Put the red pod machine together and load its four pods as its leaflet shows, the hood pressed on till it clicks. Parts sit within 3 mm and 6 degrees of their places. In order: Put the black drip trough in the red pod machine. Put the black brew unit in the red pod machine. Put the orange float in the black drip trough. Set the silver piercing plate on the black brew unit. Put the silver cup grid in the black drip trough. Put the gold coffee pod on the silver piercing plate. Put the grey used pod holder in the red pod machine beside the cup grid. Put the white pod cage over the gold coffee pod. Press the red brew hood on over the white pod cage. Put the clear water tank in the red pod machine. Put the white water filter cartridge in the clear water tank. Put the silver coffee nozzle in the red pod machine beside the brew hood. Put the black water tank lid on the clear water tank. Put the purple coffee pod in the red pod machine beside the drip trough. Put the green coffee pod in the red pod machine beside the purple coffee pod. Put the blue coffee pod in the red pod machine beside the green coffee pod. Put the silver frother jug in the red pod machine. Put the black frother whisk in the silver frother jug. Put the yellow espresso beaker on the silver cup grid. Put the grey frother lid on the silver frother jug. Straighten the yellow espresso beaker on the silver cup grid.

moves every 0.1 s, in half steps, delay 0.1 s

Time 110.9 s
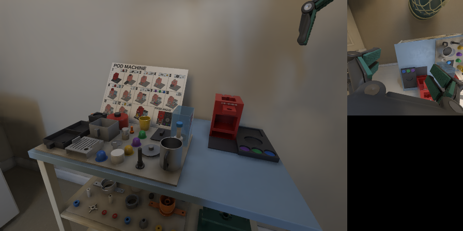C522 R568494314500600500423500564112e524357234

hold
B500500504
B498500516
B496500531
R494500503 B495500544
B494500555
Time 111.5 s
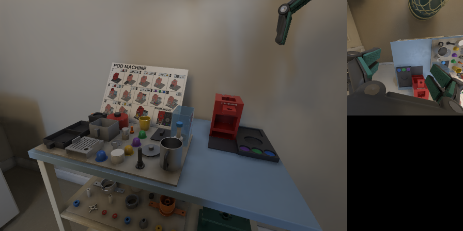C522 R560494321500600500419500559112e522357238

B493500564
R499498502 B492500569
B492499570
B493499567
B493500560
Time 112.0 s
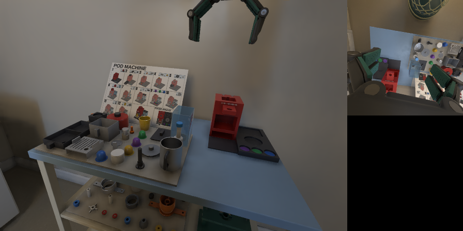C522 R523493347500600500407500537112e508357255

B494500550
R502500496 B496500539
B497500524
R503500499
R505500498
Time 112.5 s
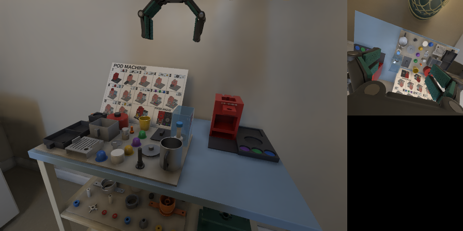C522 R499494357500600500403500522112e495357265

hold
hold
hold
hold
hold
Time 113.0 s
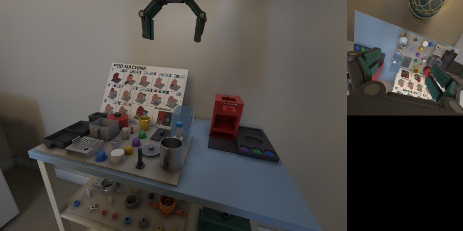C522 R499494356500600500403500522112e496357265

hold
R500504500
R498512499e500512500
R498524499e499526497
R500534500e499538497
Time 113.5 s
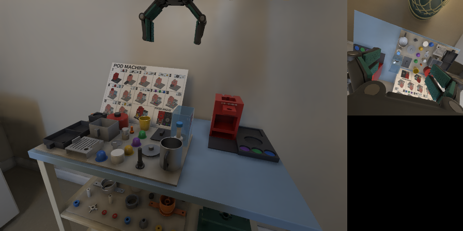C522 R500496356500600500403500523112e496358265

R500544500e499542502
R500552500e501544507
R500548500e502542505
R500540500e500540500
R500536500e499540497
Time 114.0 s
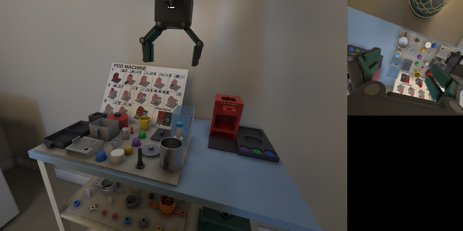C522 R500509356500600500403500523112e496369266

R498538499e500542500
R497540501e500540500
R500542500e500540500
R500540500e500540500
R500538500e500540500
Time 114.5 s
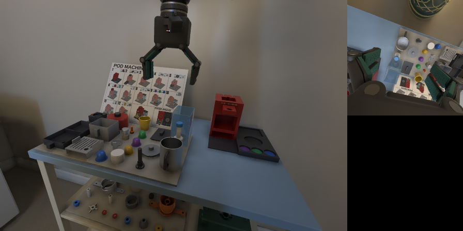C522 R500520356500600500403500523112e496380266

R500536500e501538498
R498538499e500540500
R498540499e500540500
R500540500e500540500
R500536500e499540497
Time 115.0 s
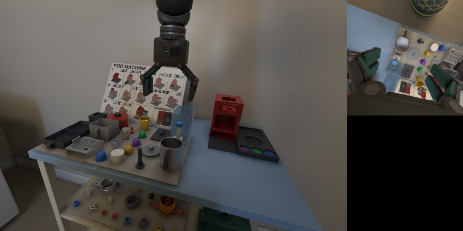C522 R500531356500600500403500523112e496391266

R500528500e499538493
R498516499e499526493
R498506499
hold
hold
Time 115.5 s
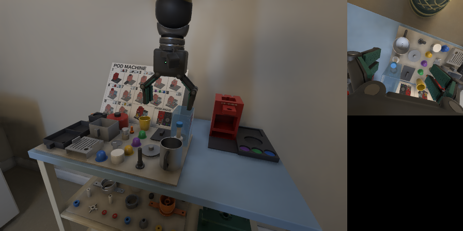C522 R500536356500600500403500523112e496399265

hold
hold
hold
R496502500
R486508501497498501500e509506509
R472512501493496501500e519510515
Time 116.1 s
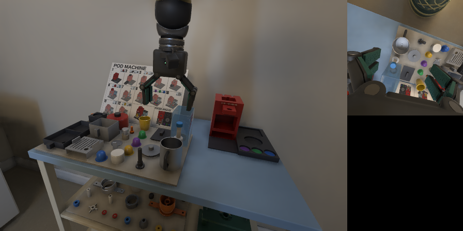C522 R499536356500600500403500522112e496399265

R462516499492496502500e525516521
R452518501489496503500e532520525
R443518500488494505500e540526531
R437518502486494504500e547532535
R435516503487494502500e554538539
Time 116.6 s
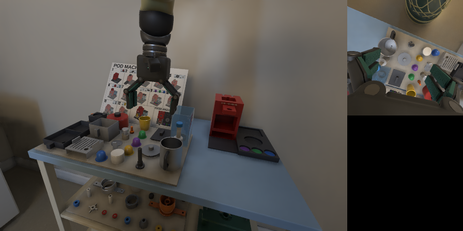C522 R486541356498599490402499518112e503404271

R434508504490494501500e558542539
R434502507491496500500e562548541
R439494512494498499500e565554540
R445486517e568558538
R453478522500502500500e569560536
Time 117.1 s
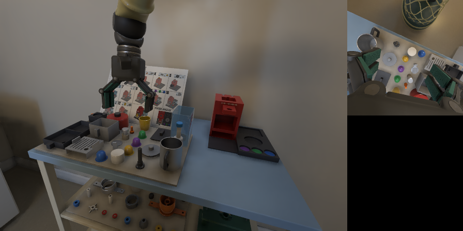C522 R468542359499598481401502514112e518416282

R465470526504506497500e568564535
R475464532506510497500e566566530
R487460536508514498500e563566526
R498456540510516499500e562564520
R509454542513518498500e558562516
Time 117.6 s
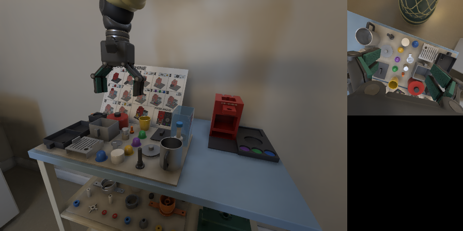C522 R461532367501599486403504523112e536433291

R517456539513520498500e552560513
R524458536512520500500e547554510
R527462533510520499500e540548506
R529468530510520499500e535542503
R528474524509518500500e529534502
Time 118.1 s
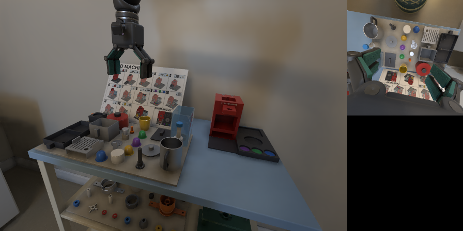C522 R467520378501600497409502541112e549448294

R524478518507514499500e522526501
R517484511505510498500e513516501
R508492507e506510501
R501498503
R500500500500500500500
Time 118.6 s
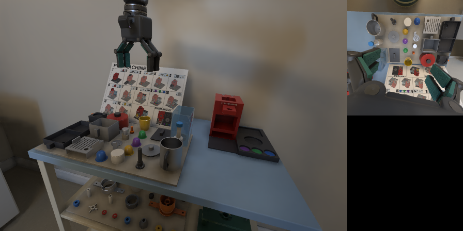C522 R472516382501600502413500550112e555455294

hold
hold
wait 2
R497500501
hold
hold
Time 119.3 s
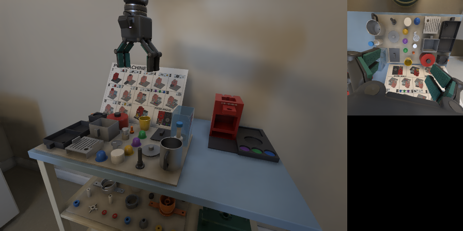C522 R472516382501600502414500550112e555455294

hold
R481514494500498500500
R459528487501496498495
R439542482503494499500e478508520
R427548478503492499493e472512526
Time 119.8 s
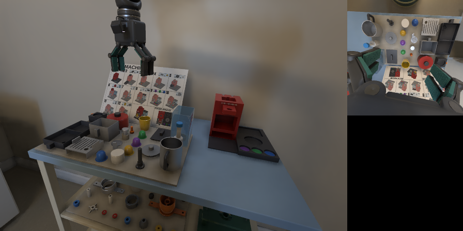C522 R466520380501600502412500548109e553455296

R422554475504492497500e466510529
R421554477504492497497e461510529
R419556476503492499500e459512530
R421554477503492499500e456514530
R422554475503492499500e453514531
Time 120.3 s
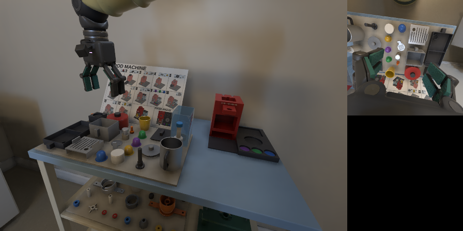C522 R444535373503600505409501542102e543458304

R420554474504492500500e451514530
R422554475504492500500e450514529
R422554475503492499497e445516529
R421554477503492499500e441518529
R421554477503490499500e439520528
